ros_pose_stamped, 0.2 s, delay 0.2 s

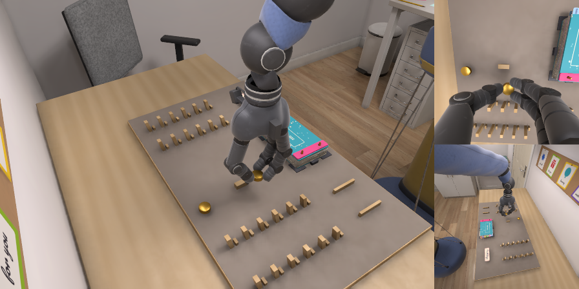R 880 -33 91, 1 0 -100, -100 1 -1, 12, tips 0 -18 176, 15 15 178, -15 18 178. Base. Camera 1160 328 571, -35 -66 -67, -87 50 -3
pose: {position: {x: 0.8796, y: -0.0330, z: 0.0905}, orientation: {x: -0.703, y: 0.711, z: -0.004, w: 0.003}}
gripper: {position: 0.0122}
thumb: {thumb_x: 0.0000, thumb_y: -0.0180, thumb_z: 0.1763}
index: {index_x: 0.0152, index_y: 0.0152, index_z: 0.1776}
middle: {middle_x: -0.0152, middle_y: 0.0182, middle_z: 0.1785}
base: {forward: 0.0000, left: 0.0000, turn_left: 0.000}

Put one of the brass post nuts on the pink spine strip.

pose: {position: {x: 0.8172, y: -0.0395, z: 0.1000}, orientation: {x: -0.934, y: 0.358, z: -0.005, w: 0.000}}
gripper: {position: 0.0003}
thumb: {thumb_x: 0.0000, thumb_y: -0.0061, thumb_z: 0.1718}
index: {index_x: 0.0152, index_y: 0.0077, index_z: 0.1749}
middle: {middle_x: -0.0152, middle_y: 0.0064, middle_z: 0.1743}
base: {forward: 0.0000, left: 0.0001, turn_left: 0.000}
